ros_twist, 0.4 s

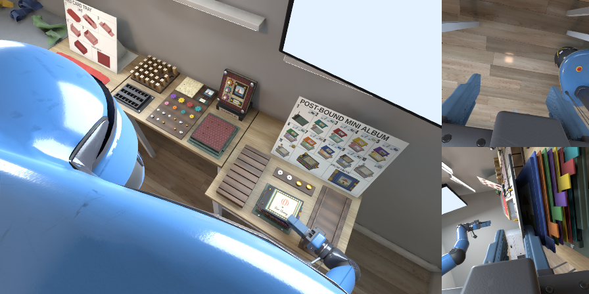R 346 -117 85, 27 94 -19, 0 -20 -98, 26. L 258 698 200, 0 0 -100, 0 -100 0, 94. Base. Camera 85 35 938, 40 25 -88, 54 -84 0

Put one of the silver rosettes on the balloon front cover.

right_twist: {linear: {x: -0.001, y: -0.003, z: 0.002}, angular: {x: 0.00, y: 0.00, z: 0.00}}
right_gripper: {position: 0.030}
left_twist: {linear: {x: 0.000, y: 0.000, z: 0.000}, angular: {x: 0.00, y: 0.00, z: 0.00}}
left_gripper: {position: 0.094}
cmd_vel: {linear: {x: 0.000, y: 0.000}, angular: {z: 0.000}}
